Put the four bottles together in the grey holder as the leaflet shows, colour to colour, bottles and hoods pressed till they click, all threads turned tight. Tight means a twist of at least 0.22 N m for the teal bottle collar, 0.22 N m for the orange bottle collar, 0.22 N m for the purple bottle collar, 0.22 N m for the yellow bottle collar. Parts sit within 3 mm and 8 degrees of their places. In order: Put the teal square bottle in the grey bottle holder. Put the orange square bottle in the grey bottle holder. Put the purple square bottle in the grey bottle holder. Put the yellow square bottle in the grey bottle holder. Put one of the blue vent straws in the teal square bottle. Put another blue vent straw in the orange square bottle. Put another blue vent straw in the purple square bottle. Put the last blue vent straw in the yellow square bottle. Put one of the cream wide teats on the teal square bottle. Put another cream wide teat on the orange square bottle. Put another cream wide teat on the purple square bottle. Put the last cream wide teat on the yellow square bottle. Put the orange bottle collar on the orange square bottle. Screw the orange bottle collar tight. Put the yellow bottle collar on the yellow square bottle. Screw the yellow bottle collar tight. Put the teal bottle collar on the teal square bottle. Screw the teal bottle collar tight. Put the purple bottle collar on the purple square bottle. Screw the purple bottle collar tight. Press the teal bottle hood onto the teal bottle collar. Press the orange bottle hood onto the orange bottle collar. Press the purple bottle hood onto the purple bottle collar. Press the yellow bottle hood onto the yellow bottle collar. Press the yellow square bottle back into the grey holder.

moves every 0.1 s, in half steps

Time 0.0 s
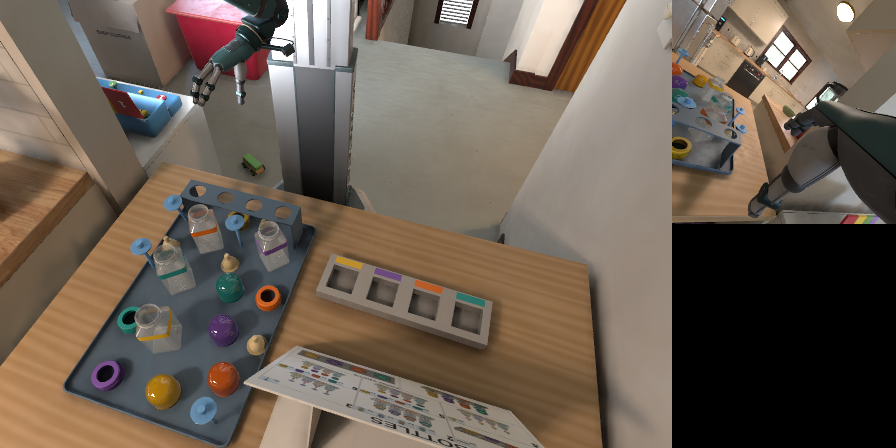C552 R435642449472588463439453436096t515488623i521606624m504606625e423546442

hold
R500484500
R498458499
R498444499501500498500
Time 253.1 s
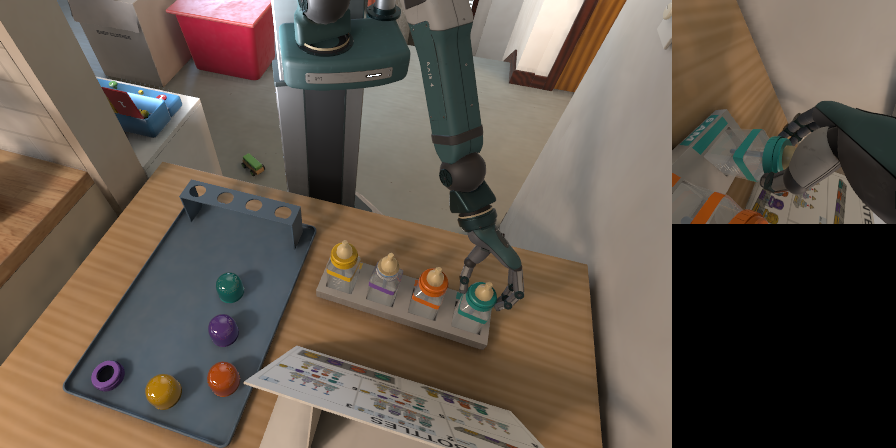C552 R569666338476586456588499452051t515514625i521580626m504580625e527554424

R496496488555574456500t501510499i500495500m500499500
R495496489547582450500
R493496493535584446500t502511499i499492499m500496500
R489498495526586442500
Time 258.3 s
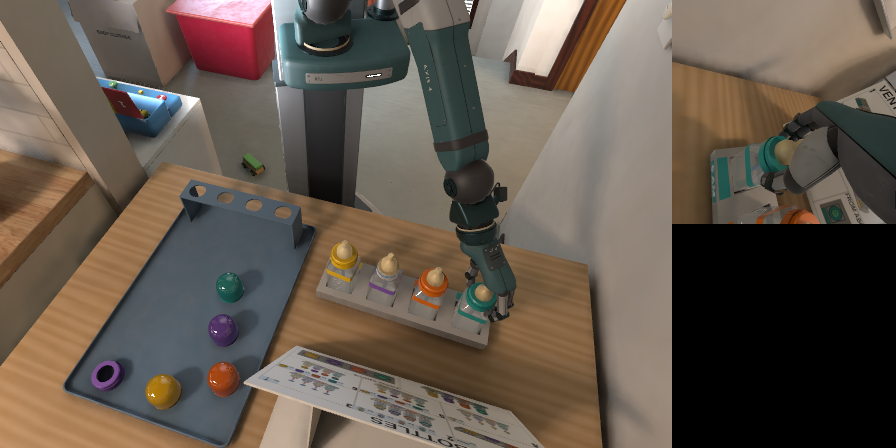C552 R569666337504600501537500407050t515516624i521580625m504581625e525555421

R492500497514554463500t500499500i500499500m500499500
R494500498507534476500t500496500i500502500m500501500
R496500499502514490500t500496500i500503500m500503500
hold
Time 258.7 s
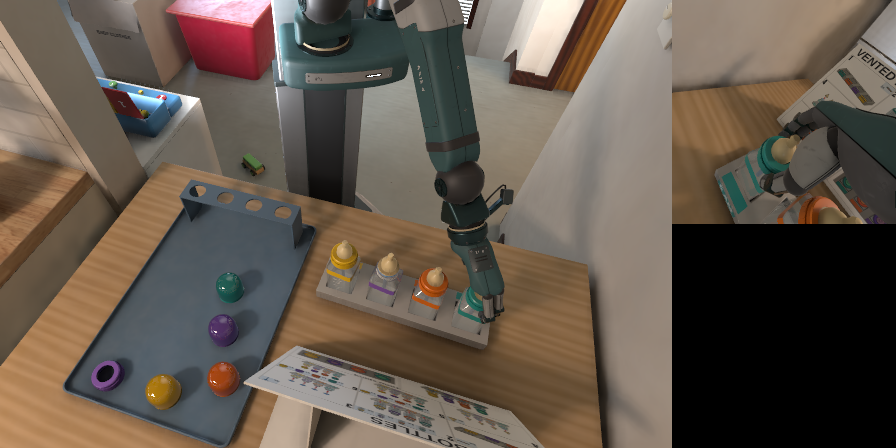C552 R568666337520598503516500401055t515512624i522583625m504582625e524555421

hold
R500500500
R502500501499494504500t501499500
R503500500495482514500
R506500499493464524500
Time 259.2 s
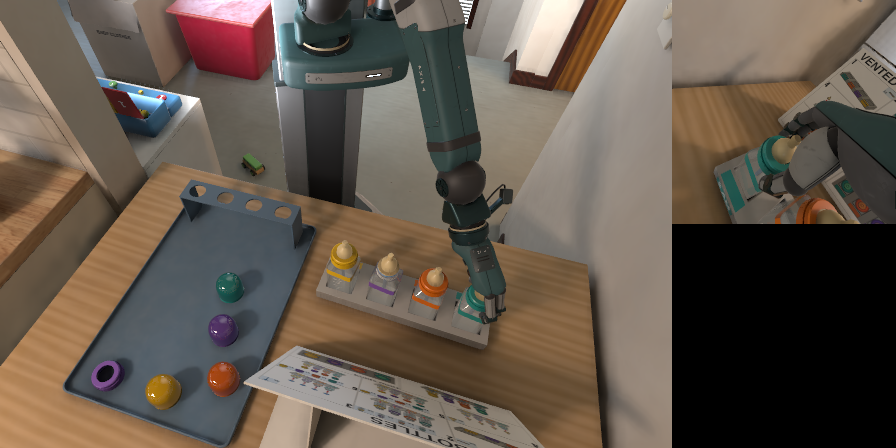C552 R569666337515599503522500403057t515511624i522583626m504583625e524555421

R509500501488450535500
R508498503486448534500t500503500i499498500m500499500
R505498503486458527500t500507500i499496500m500498500
R503498502490474515500t500505500i500495500m500495500
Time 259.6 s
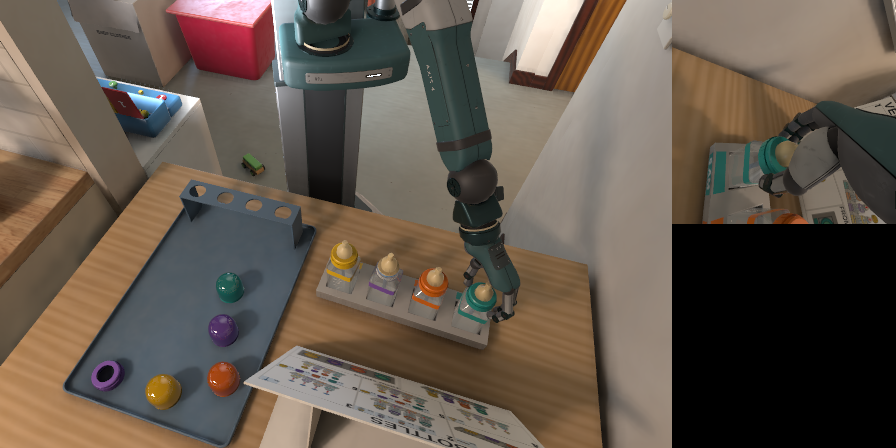C552 R569666337491599494555500417054t515513624i521581626m504582625e525555422

R502500501495490507500t500504500i500495500m500495500
Rt499499500i501500500m500495500
Rt499503500i500498500m501500500
Rt500510499i500494499m500499500
Rt501517497i499489498m500497499
Rt501518497m500495499
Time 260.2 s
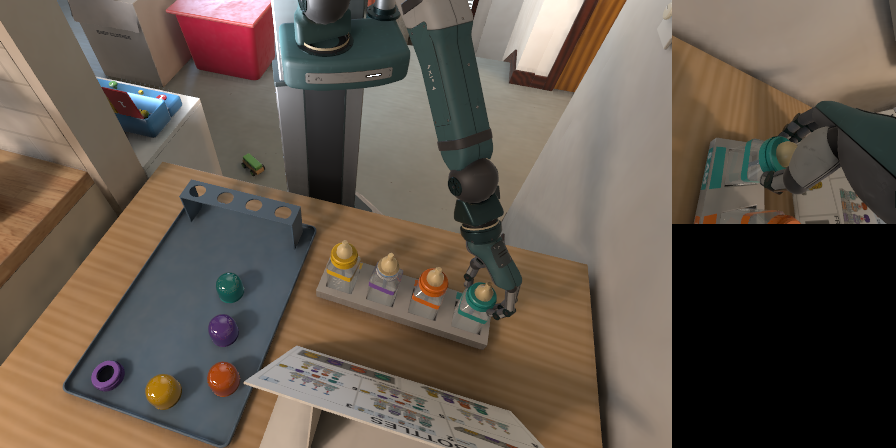C552 R569666337489599492559500419047t515516624i521578626m504577625e526555422

Rt501518497i499488499m500494499
hold
Ri500488498
hold
R498500499503508495500
R497500498509522487500
R495500497511530481500
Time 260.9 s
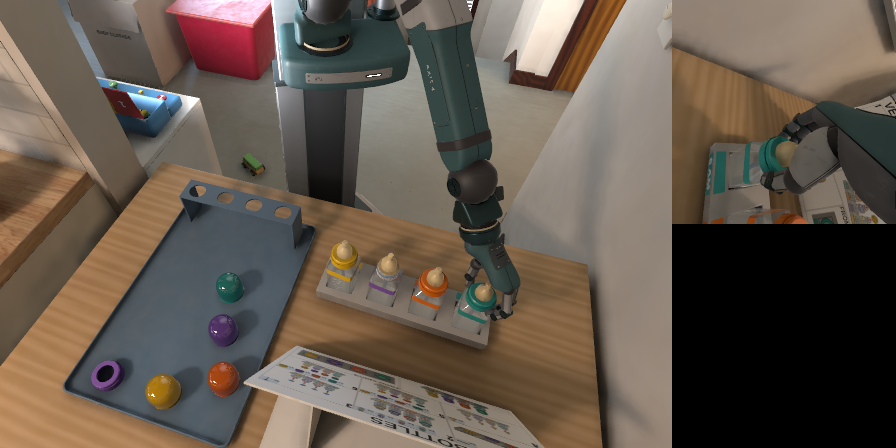C552 R569666337495600497550500413047t515516624i522578625m504577625e525556422

R495502497509532480500
R497500498509532480500
R496500499508532479500
R496502499505526482500
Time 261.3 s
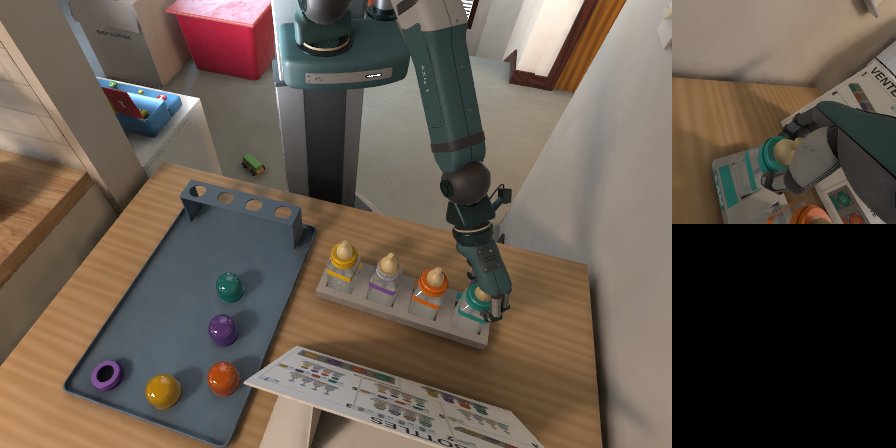C552 R569666337511599503528500404047t515516624i522578625m504577625e524555421

hold
hold
hold
R498500499502514490500
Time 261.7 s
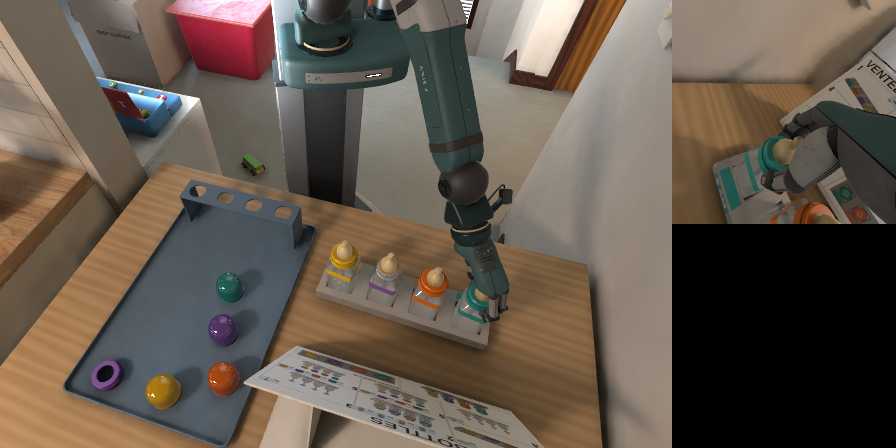C552 R569667337514599503524500403047t515516624i522578625m504577625e524555421

R496500499505528479500t503518497
R494502501503532475500
R494502501503530475500
R497500500501518484500
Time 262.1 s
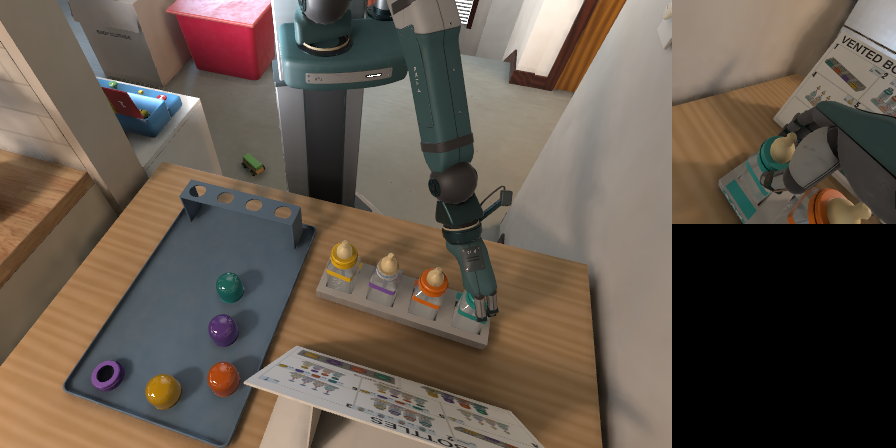C552 R568667337531595501502500400047t516516624i522578625m504577625e523554421

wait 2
Rt501514498i499491499m501496499
Rt500505500i499497500m500499500
Rt500499500i500501500m500501500
Rt500497500i500503500m500503500
Rt500495500i500505500m500505500
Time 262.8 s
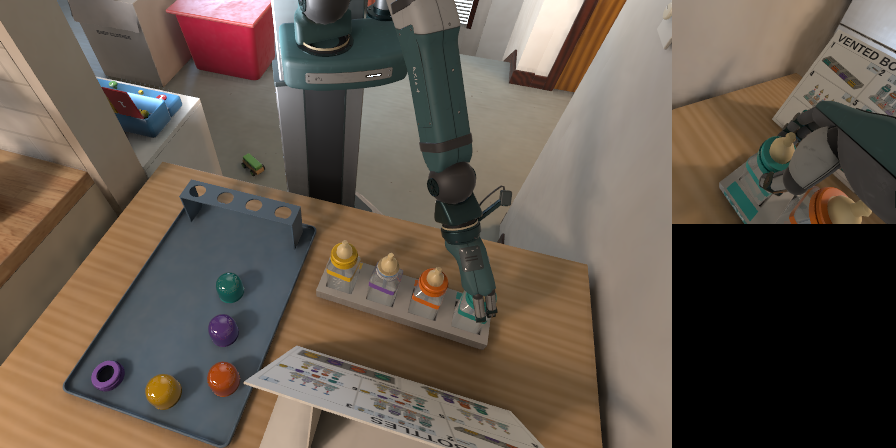C552 R568667337532595501501500400052t516513625i522580625m504579625e523554421

hold
Ri500502500
Rt500499500
R500500500499498502500i499500500
R503500500498484513500
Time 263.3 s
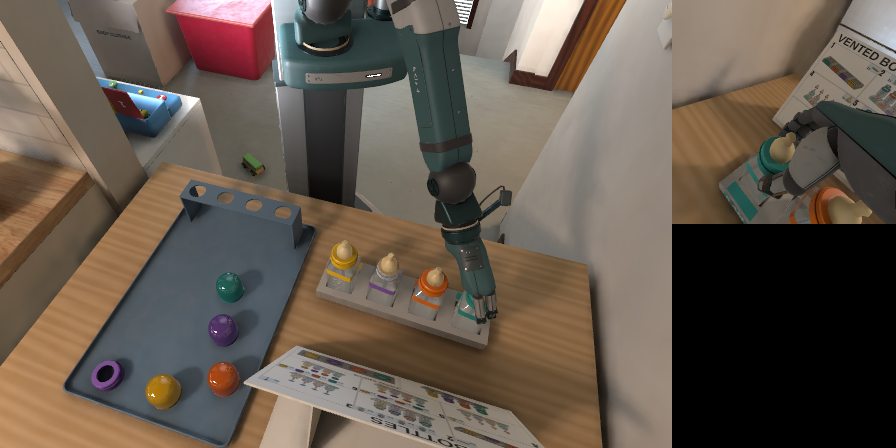C552 R568667337532595500502500400058t516510625i522583626m504583625e523554421

R506498499498466528500
R509498501492446543500m501501501
R510498502484430550500t500501500m501500501
R508498503483438542500t500505500i500497500m500498500
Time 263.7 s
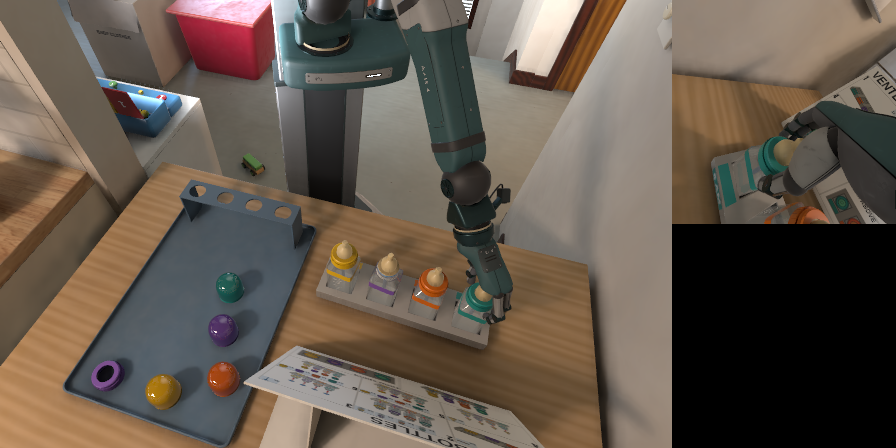C552 R569666337502600500540499408059t516510625i521583625m504583626e525555421

R505498503485454529500i500495500m500495500
R503498502491476516500t499504500m500495500
R502500501497492505500t499499500i500495500m500495500
Rt500503500i500498500m500500499
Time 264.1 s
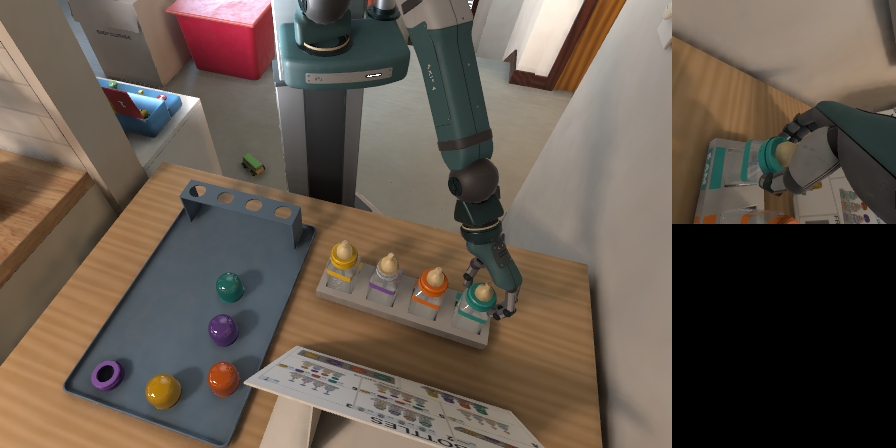C552 R569666337489599492559500419051t516513625i521579626m504578625e526555422

Rt500510499i500495499m500499499
Rt501518497i500491498m500497499
Ri500490498m500495499
Rt501518497i500488498m500493499
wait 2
R498500499506514492500
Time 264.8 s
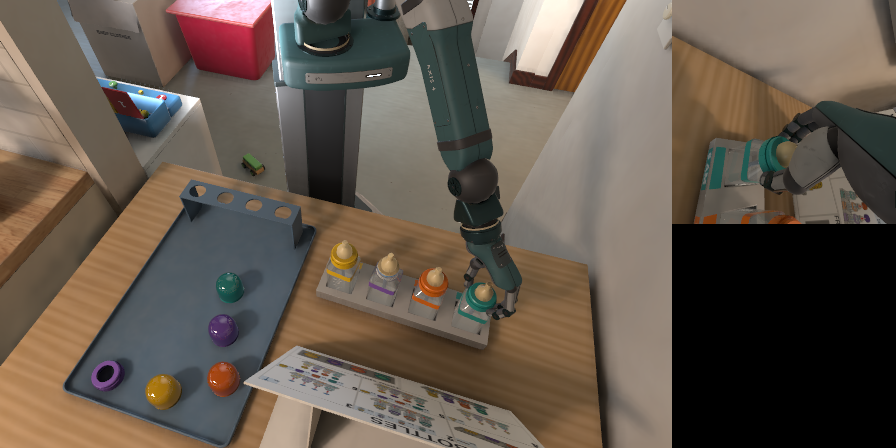C552 R569666337490599493558500418047t516515624i521578625m504577625e526555422

R497500498511528484500
R495500497512532479500
R495500497509532480500
R494500498508532479500
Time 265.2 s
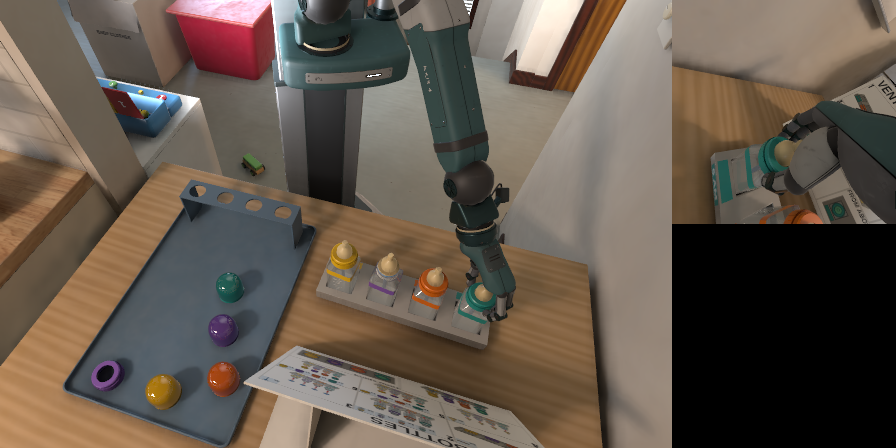C552 R569666337504600501537500407047t513515624i522577625m504578625e525556421

R494500498508532479500
R496500499505520486500t505518497
hold
Rt507518498i498489499
hold
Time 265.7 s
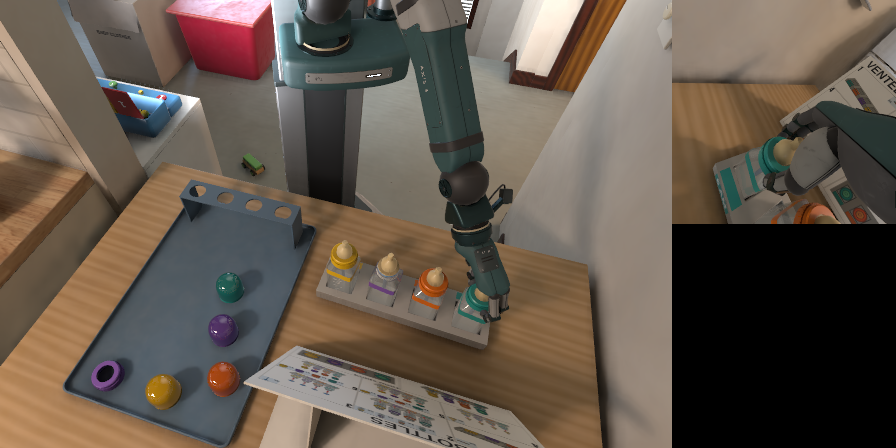C552 R569666337513599503526500403047t512516624i522577625m504578625e524555421

Rt508518497
hold
hold
R496502499
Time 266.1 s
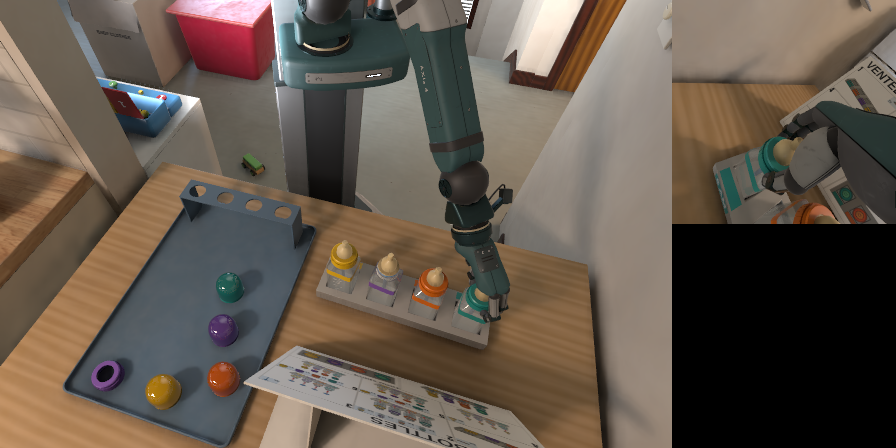C552 R569666337513599503526500403047t513516624i522577626m504578625e524555421

hold
Rt507518497
hold
hold
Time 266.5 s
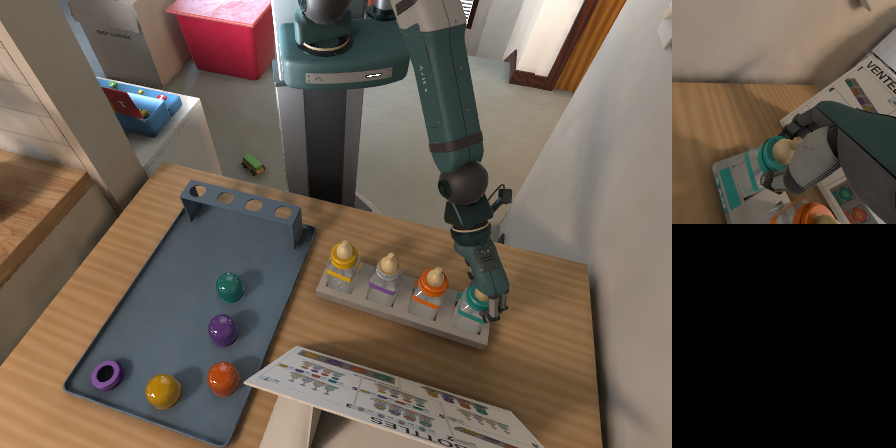C552 R569667337513599503526499403047t516516624i522577626m504578625e524555421

R496500499503510492500
R496500499505520486500
R496502499504522483500
R496502499501520484500
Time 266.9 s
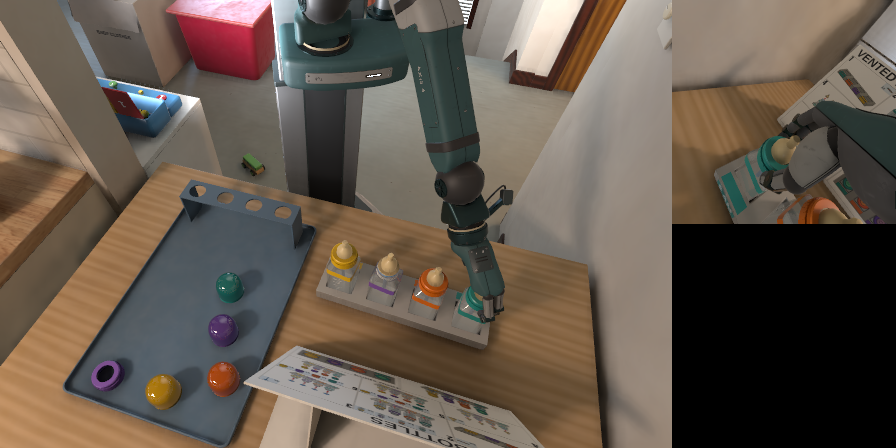C552 R569667337521598503515500401047t516516624i522577626m504577625e523555421

R496500499502514490500
hold
hold
R494502501501514488500
